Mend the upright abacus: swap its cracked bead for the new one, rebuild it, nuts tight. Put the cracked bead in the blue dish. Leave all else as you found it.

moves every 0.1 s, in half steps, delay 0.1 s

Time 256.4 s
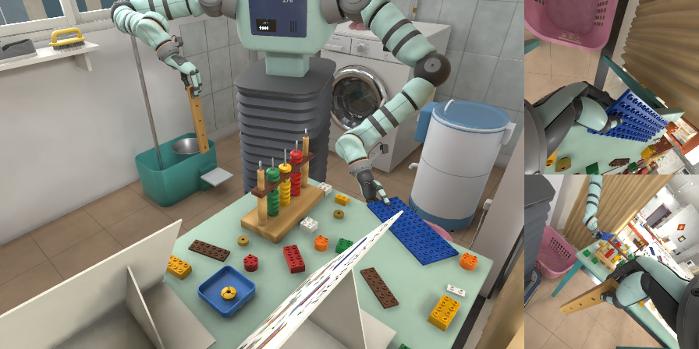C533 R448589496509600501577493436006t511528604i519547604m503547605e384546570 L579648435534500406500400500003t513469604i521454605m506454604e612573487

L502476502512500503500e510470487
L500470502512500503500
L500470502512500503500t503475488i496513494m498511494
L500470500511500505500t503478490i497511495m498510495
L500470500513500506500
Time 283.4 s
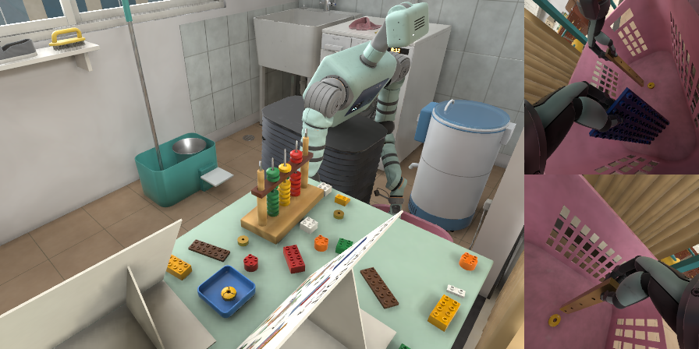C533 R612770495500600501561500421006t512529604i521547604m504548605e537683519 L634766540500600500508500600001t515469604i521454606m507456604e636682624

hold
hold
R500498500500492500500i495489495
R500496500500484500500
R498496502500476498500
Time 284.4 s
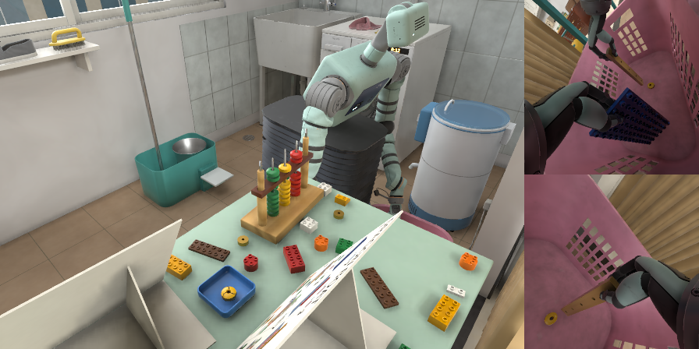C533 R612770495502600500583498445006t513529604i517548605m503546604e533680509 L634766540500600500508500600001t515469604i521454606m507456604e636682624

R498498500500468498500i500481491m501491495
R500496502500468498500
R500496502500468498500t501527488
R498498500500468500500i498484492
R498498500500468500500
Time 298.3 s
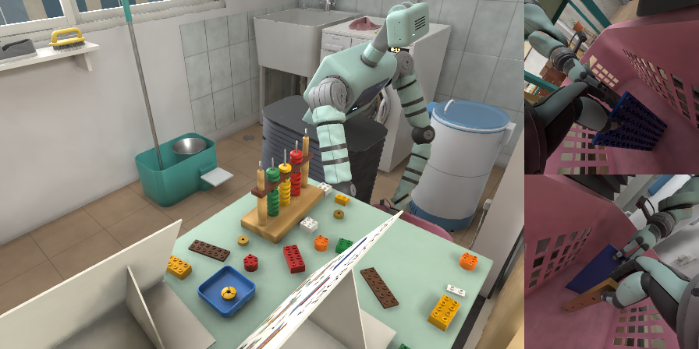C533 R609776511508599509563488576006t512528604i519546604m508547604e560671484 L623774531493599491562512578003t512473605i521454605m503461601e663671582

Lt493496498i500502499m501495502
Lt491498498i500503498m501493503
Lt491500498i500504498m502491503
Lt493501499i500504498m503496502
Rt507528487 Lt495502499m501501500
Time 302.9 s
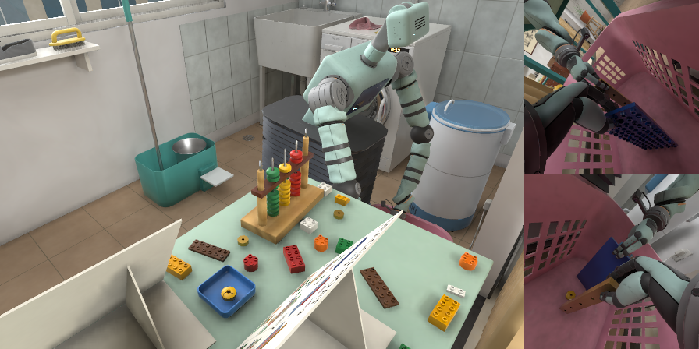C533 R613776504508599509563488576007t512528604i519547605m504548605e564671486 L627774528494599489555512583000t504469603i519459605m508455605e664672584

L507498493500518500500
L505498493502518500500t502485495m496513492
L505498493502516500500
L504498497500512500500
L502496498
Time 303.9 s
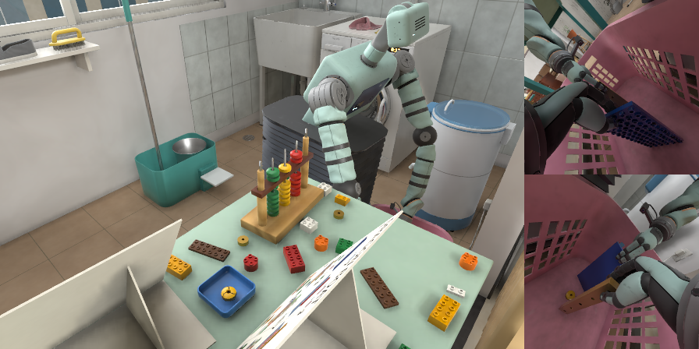C533 R613776504508599509563488576007t512528604i519547605m504548605e564671486 L629774525492599491570512571000t504469603i519459605m507455605e660667570

hold
Lt501488496i500502499m498511494
Lt501496499i500501500m500504498
Lt500501500i500499500m501500500
Lt500501500i500499500m500499500
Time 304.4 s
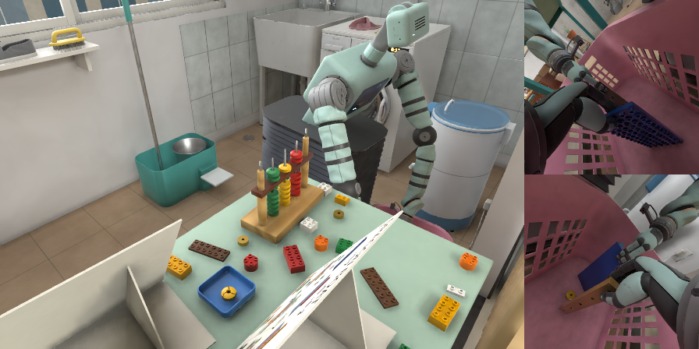C533 R613776504508599509563488576007t512528604i519547605m504548605e564671486 L630774525492599492570512571000t504469603i520459605m508455605e659666570

Lt500502500i500498500m500498500
Lt500503500i500497500m500498500
Lt501507500i500492500m500493499
Lt505510501i500489500m499492500
Lt508510501i500490500
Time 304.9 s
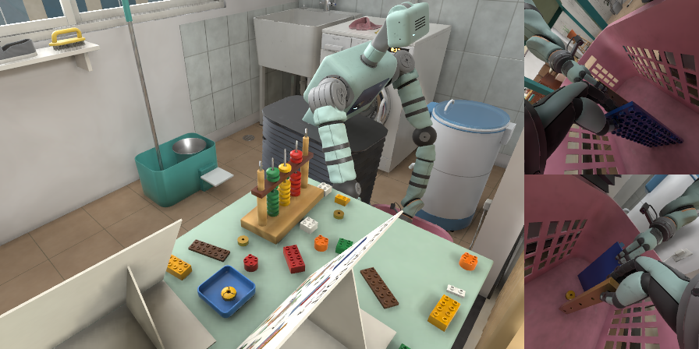C533 R613776504508599509563488576007t512528604i519547605m504548605e564671486 L630775525492599492570512571009t505474603i520454605m508450605e659667570

Lt509508502i500494501m498497501
Rt503516494 L498498504t507504501
L500500502500508500500t502497500i500499500
L502502500500516500500t499494500
L504502498498518500500
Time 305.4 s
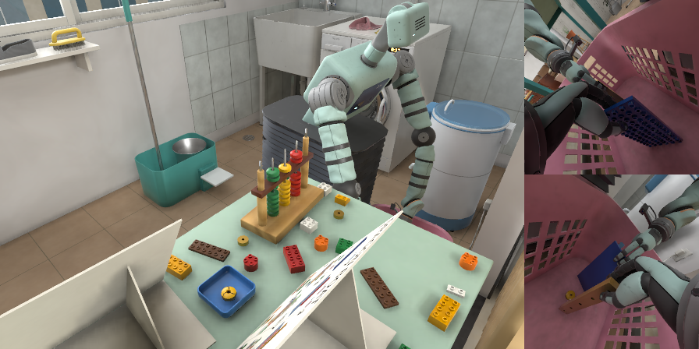C533 R613776504508599509563488576007t512528604i519547605m504548605e564671486 L630776525492599492573512568022t514480604i520446605m505445605e655668569

L500500498500516500500
L498496498500510500500
hold
hold
hold
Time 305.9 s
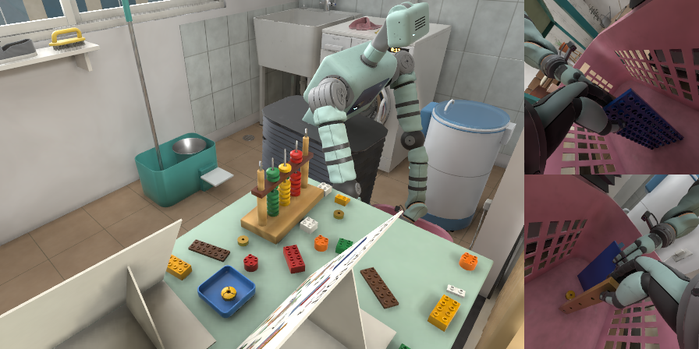C533 R613776504508599509563488576007t512528604i519547605m504548605e564671486 L630776524490599493579512560019t513476604i520445605m505445605e648671571

L500494504
hold
hold
hold
L500494502500502498500
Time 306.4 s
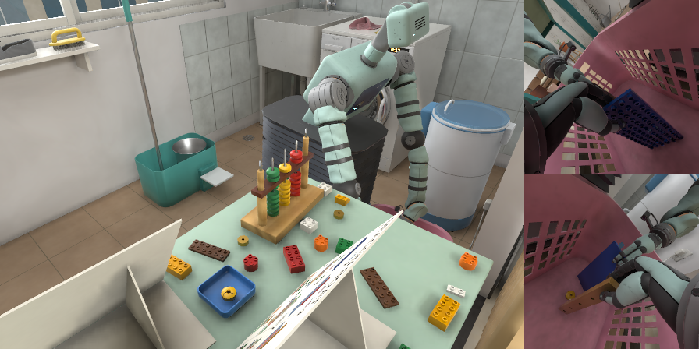C533 R613776504508599509563488576007t512528604i519547605m504548605e564671486 L630777524490599492579512560018t513476604i520445605m505445605e649670571

L502494502500506498500
L502494504502508498500
L503492504502510496500e479508508
L503492504503512494500e483506504
L501492506502512496500e492502499
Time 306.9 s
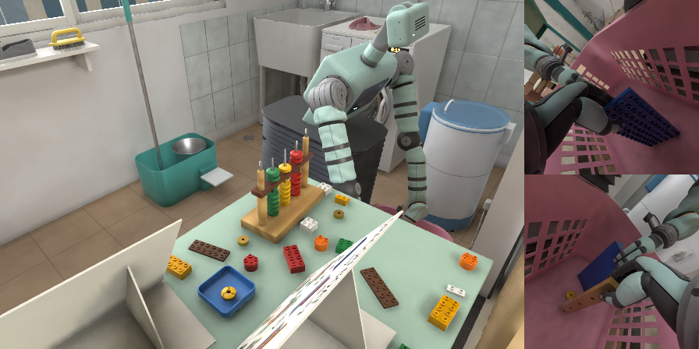C533 R613776504508599509563488576007t512528604i519547605m504548605e564671486 L631777524492600495583509554018t513476604i520445605m505445605e645672572

L502492504500508498500
hold
L500492502
hold
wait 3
L500494504502498498500e523488491
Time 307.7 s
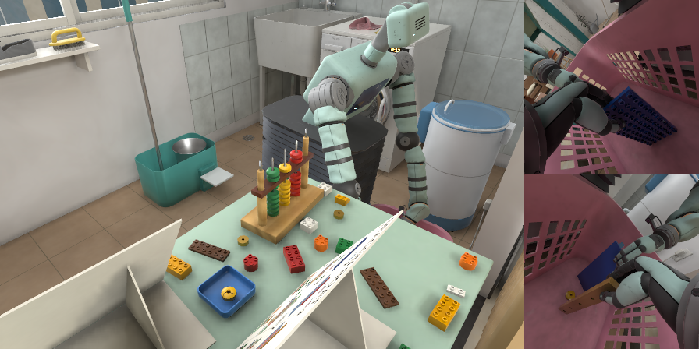C533 R613776504508599509563488576007t512528604i519547605m504548605e564671485 L631776525494600496586508550018t513476604i520445605m505445605e644672572

L502494504502494498500e544480483
L500492504500490498500e546480487
L501492506502488498500e537486494
L502492504502488498500e526492501
L502494504502488496500e518496504
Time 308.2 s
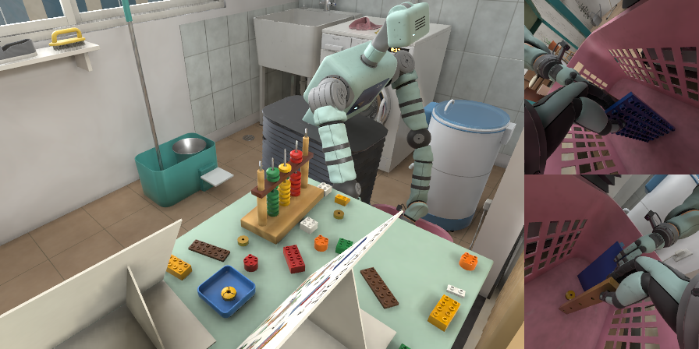C533 R613776504508599509563488576007t512528604i519547605m504548605e564671486 L632776525496600497582505557018t513476604i520445605m505445605e654668569

L502494504502490498500
hold
L500496502500498500500
hold
hold
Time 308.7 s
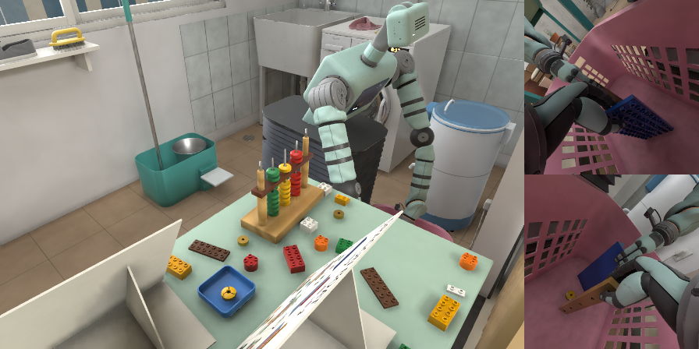C533 R613776504508599509563488576007t512528604i519547605m504548605e564671486 L632776525497600498578503562018t513476604i520445605m505445605e657667570

hold
hold
Lt500495500i500504500m500505500
hold
Lm500506500
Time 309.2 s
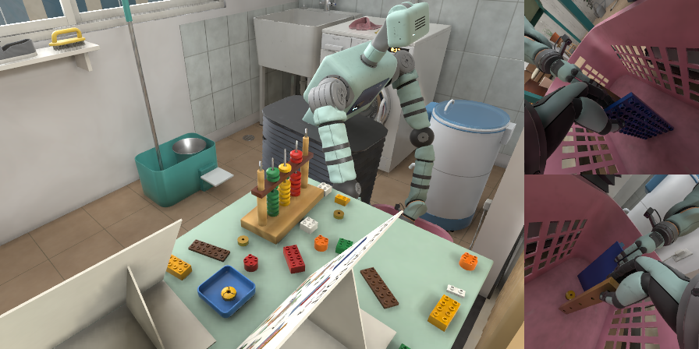C533 R613776504508599509563488576007t512528604i519547605m504548605e564671486 L632776525497600498578503562014t513474605i520447605m505447606e657667570

Lt500495500i500504501m500506500
Lt500501500m500501500
Li500505500m500500499
Lt500500499i500507499
Lt500494499i500503499m500504499
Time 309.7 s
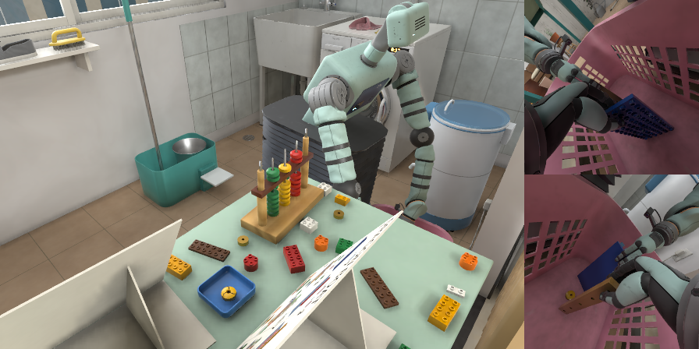C533 R613776504508599509563488576007t512528604i519547605m504548605e564671486 L632776525497600498578503562010t513474605i520454606m506450606e657667570

Lt501487497i499504498m499508498
Lt502481494i498506497m499510496
Lt502482493i498508496
Lt502483493i498510496m500508496
Lt501486495i499508497m500507497
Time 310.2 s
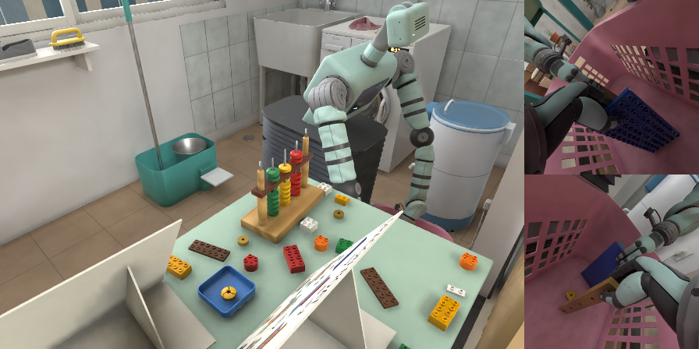C533 R613776504508599509563488576007t512528604i519547605m504548605e564671486 L632776525497600498578503562002t513469604i519454605m505453605e657667570

Lt501487496
Lt501490497m499506498
Li498507497
Lm499505497
L500492502t501488496i498506498
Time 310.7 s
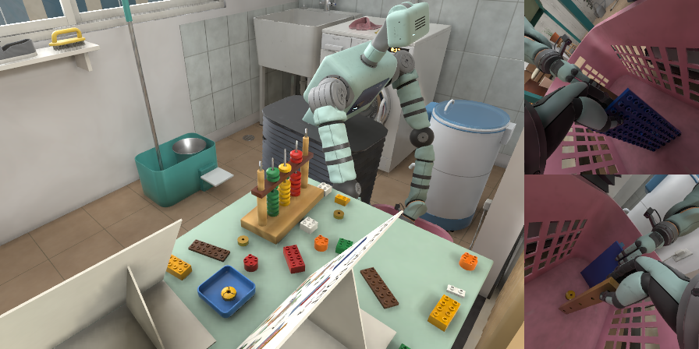C533 R613776504508599509563488576007t512528604i519547605m504548605e564671486 L632776525497600498578503562003t513470604i520455605m505454605e657667570

hold
L500490502
L500488502
L496490503500496500500e515500510
L493494507500488500500e516506520
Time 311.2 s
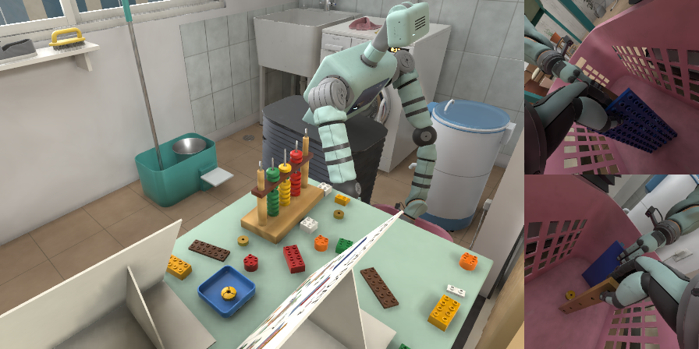C533 R613776504508599509563488576007t512528604i519547605m504548605e564671486 L632775525497600498578503562003t513470604i519454605m505454605e659666570

L493494509500484500500e513506522
L495494509500482500500t500487496i499508497m500506498e510508521
L495496507498486500500t501485494i499509496m500506497
L498496504498494500500t501483494m499507497
L500496502m499508496
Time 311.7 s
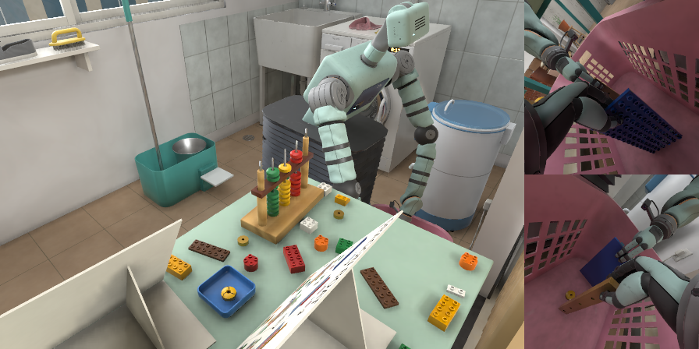C533 R613776504508599509563488576007t512528604i519547605m504548605e564671486 L631775527498600498569503572003t513470604i520455605m506453605e663668576

hold
hold
hold
R494496503500500498500 L498496502500498500500
R485496506499500494500 L496496502498496502500
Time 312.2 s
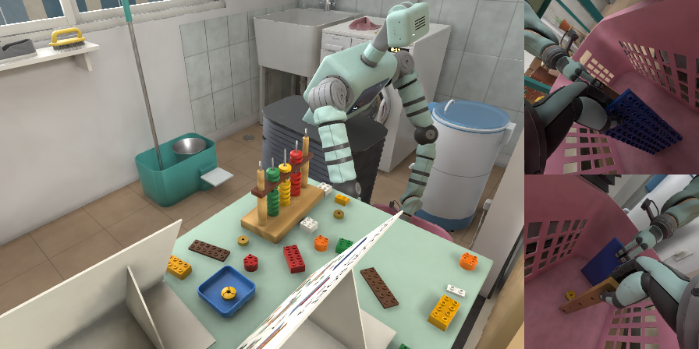C533 R613776504508599509563488577007t512528604i519547605m504548605e564671486 L631775527498600498569503573002t512469604i520455605m505453605e664668576

R483496508499498492500 L492496503496494503500
R481496508499498492500 L490494503496490503500
R479496508499500492500 L490496503495488505500
R481496508501500492500 L492496503493488505500
R487496508499498492500 L492496503493490505500
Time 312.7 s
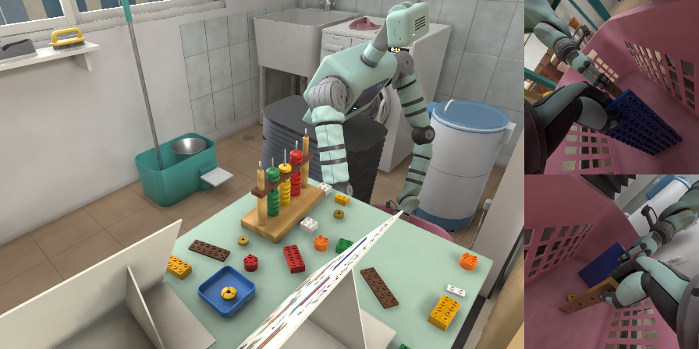C533 R608776506515598509562484577007t512528604i519547605m504548605e557671485 L628775527494600494562509578002t512469604i520455605m505453605e663671581

R493498509t502515495m501493497 L490496503493490505500
R501498510500500498500 L488496503494488503500
R503498510 L489496505494488503500
R501496508 L490498503493490505500
L490498503493490505500
